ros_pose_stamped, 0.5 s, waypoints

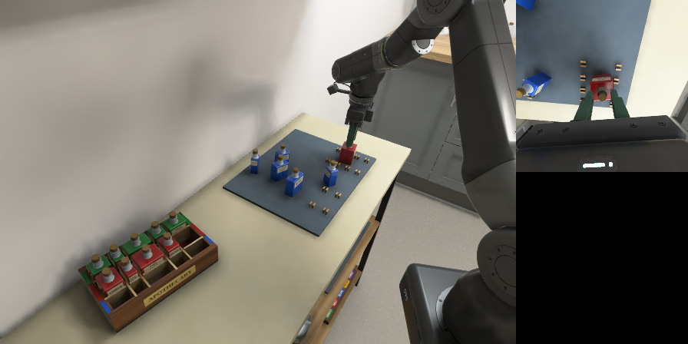R 270 -560 90, 0 0 -100, -26 -97 0, 31. Base. Camera 432 375 638, 10 -79 -61, -99 -16 4
pose: {position: {x: 0.2698, y: -0.5604, z: 0.0901}, orientation: {x: -0.991, y: 0.131, z: 0.000, w: 0.002}}
gripper: {position: 0.0305}
base: {forward: 0.0000, left: 0.0000, turn_left: 0.000}

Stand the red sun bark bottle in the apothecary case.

pose: {position: {x: 0.2701, y: -0.5607, z: 0.0819}, orientation: {x: -0.991, y: 0.131, z: -0.001, w: 0.001}}
gripper: {position: 0.0000}
base: {forward: 0.0001, left: 0.0001, turn_left: 0.000}
